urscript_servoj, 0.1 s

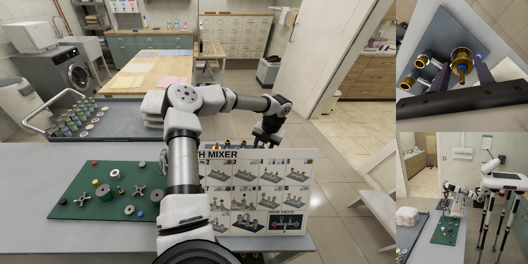R joints -12 110 106 91 69 74 -34, 716 -286 950, 0 -1 -100, -62 -78 1, 48. Torso joints 662. Base. Camera 254 0 1461, 75 0 -66, 0 -100 0
servoj([-0.2143, 1.9265, 1.8576, 1.5823, 1.1998, 1.2934, -0.5918])
rq_move(144)
set_torso([0.662])
set_base([0.000, 0.000, 0.0000])

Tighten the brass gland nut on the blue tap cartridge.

servoj([-0.2135, 1.9231, 1.8540, 1.5826, 1.2077, 1.3033, -1.1370])
set_base([0.000, 0.000, -0.0003])
